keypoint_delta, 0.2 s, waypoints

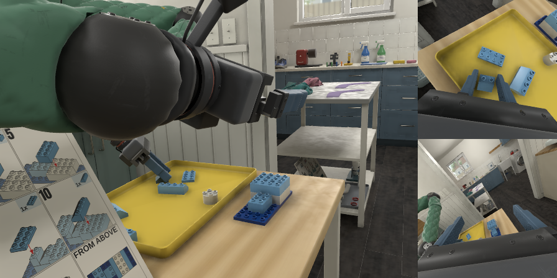R 49 38 424, 55 12 83, 76 33 -55, 110. L -131 290 839, 63 77 10, 16 0 -99, 41. Base. Camera 314, -2 24 97, 100 7 0

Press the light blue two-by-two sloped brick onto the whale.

R500500500500500500500500500 L501483500498502500498502500 B500500500
